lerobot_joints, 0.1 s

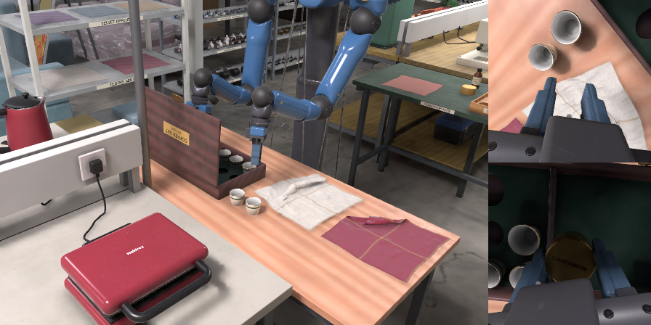R joints 17 1 122 3 -109 -11, 452 -319 136, 24 -3 -97, -9 -100 1, 53. L joints -27 27 89 -10 -103 -52, 584 2 158, 27 5 -96, -93 -24 -27, 32. Torso joints 728. Base. Camera 1909 535 927, -80 -35 -48, -42 91 3
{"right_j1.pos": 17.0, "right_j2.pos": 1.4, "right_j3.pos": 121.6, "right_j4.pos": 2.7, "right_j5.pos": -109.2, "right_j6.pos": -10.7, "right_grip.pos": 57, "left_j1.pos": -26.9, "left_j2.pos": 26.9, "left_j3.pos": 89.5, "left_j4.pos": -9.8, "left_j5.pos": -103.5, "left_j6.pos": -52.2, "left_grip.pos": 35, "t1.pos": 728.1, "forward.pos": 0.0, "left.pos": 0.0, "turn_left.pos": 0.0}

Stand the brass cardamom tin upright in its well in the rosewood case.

{"right_j1.pos": 8.5, "right_j2.pos": 3.1, "right_j3.pos": 118.5, "right_j4.pos": 0.9, "right_j5.pos": -107.6, "right_j6.pos": -3.0, "right_grip.pos": 46, "left_j1.pos": -24.1, "left_j2.pos": 31.4, "left_j3.pos": 75.9, "left_j4.pos": -9.3, "left_j5.pos": -97.3, "left_j6.pos": -47.1, "left_grip.pos": 31, "t1.pos": 728.2, "forward.pos": 0.2, "left.pos": 0.1, "turn_left.pos": 0.0}
